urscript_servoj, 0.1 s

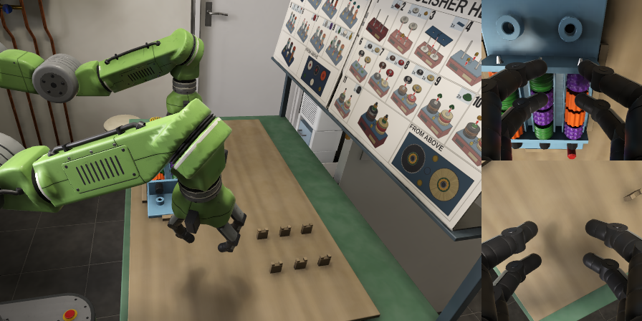R joints 19 -4 79 40 77 -143 75, 551 -271 141, 17 30 -94, 87 -49 0, 44, tips 18 -30 146, 18 30 147, -18 30 146, -18 -30 147. L joints -8 3 67 44 61 -149 -111, 551 128 96, 0 -1 -100, 100 0 0, 28, tips 19 22 147, 18 -22 146, -18 -22 147, -18 22 146. Torso joints 728. Base. Camera 460 -701 582, 25 80 -54, 97 -24 9
servoj([0.3351, -0.0705, 1.3839, 0.7052, 1.3488, -2.4930, 1.3061]) # right
rq_move(166) # right
set_thumb([0.018, -0.030, 0.146]) # right
set_index([0.018, 0.030, 0.147]) # right
set_middle([-0.018, 0.030, 0.146]) # right
set_ring([-0.018, -0.030, 0.147]) # right
servoj([-0.1421, 0.0437, 1.1614, 0.7749, 1.0683, -2.5978, -1.9316]) # left
rq_move(198) # left
set_thumb([0.019, 0.022, 0.147]) # left
set_index([0.018, -0.022, 0.146]) # left
set_middle([-0.018, -0.022, 0.147]) # left
set_ring([-0.018, 0.022, 0.146]) # left
set_torso([0.728])
set_base([0.000, 0.000, 0.0000])

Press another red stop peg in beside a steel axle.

servoj([0.3346, -0.0699, 1.3605, 0.7278, 1.3466, -2.4916, 1.3051]) # right
set_ring([-0.018, -0.029, 0.147]) # right
servoj([-0.0286, -0.0150, 1.1965, 0.7934, 1.0637, -2.5995, -2.0458]) # left
rq_move(199) # left
set_torso([0.732])
